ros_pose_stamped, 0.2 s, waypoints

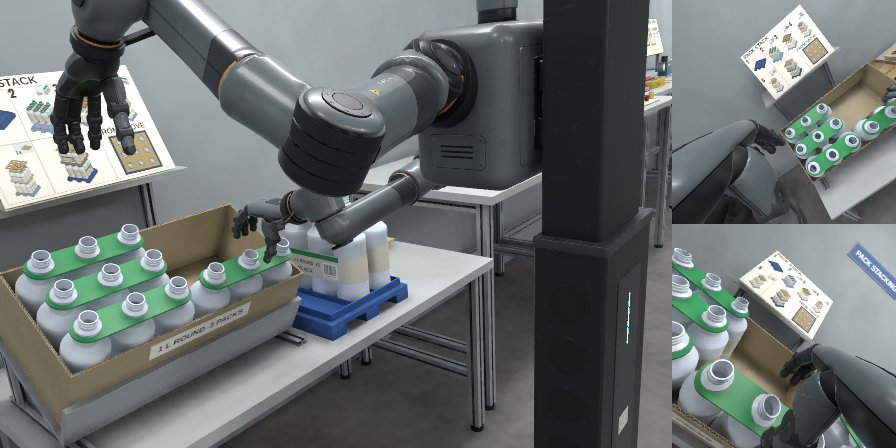R 500 191 292, 50 -2 -86, 86 -2 50, 69, tips 16 4 123, 27 89 125, 6 89 124, -16 90 121. L 380 530 562, 0 0 -100, -100 0 0, 96, tips 17 13 122, 29 -106 123, 6 -107 125, -18 -107 121. Base. Camera -445 957 669, 65 -70 -28, -75 -66 -9
right_pose: {position: {x: 0.4995, y: 0.1913, z: 0.2923}, orientation: {x: 0.690, y: 0.676, z: 0.181, w: 0.188}}
right_gripper: {position: 0.0691}
right_thumb: {thumb_x: 0.0164, thumb_y: 0.0037, thumb_z: 0.1230}
right_index: {index_x: 0.0275, index_y: 0.0895, index_z: 0.1247}
right_middle: {middle_x: 0.0056, middle_y: 0.0892, middle_z: 0.1242}
right_ring: {ring_x: -0.0165, ring_y: 0.0899, ring_z: 0.1205}
left_pose: {position: {x: 0.3797, y: 0.5296, z: 0.5622}, orientation: {x: 0.707, y: -0.707, z: 0.000, w: 0.000}}
left_gripper: {position: 0.0960}
left_thumb: {thumb_x: 0.0169, thumb_y: 0.0127, thumb_z: 0.1219}
left_index: {index_x: 0.0291, index_y: -0.1060, index_z: 0.1235}
left_middle: {middle_x: 0.0056, middle_y: -0.1070, middle_z: 0.1246}
left_ring: {ring_x: -0.0180, ring_y: -0.1070, ring_z: 0.1210}
base: {forward: 0.0000, left: 0.0000, turn_left: 0.000}

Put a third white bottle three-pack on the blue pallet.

right_pose: {position: {x: 0.5156, y: 0.1897, z: 0.2661}, orientation: {x: 0.686, y: 0.679, z: 0.182, w: 0.187}}
right_gripper: {position: 0.0697}
right_thumb: {thumb_x: 0.0165, thumb_y: 0.0029, thumb_z: 0.1229}
right_index: {index_x: 0.0274, index_y: 0.0893, index_z: 0.1247}
right_middle: {middle_x: 0.0056, middle_y: 0.0893, middle_z: 0.1242}
right_ring: {ring_x: -0.0166, ring_y: 0.0901, ring_z: 0.1209}
left_pose: {position: {x: 0.3802, y: 0.5294, z: 0.5622}, orientation: {x: 0.707, y: -0.707, z: 0.000, w: 0.000}}
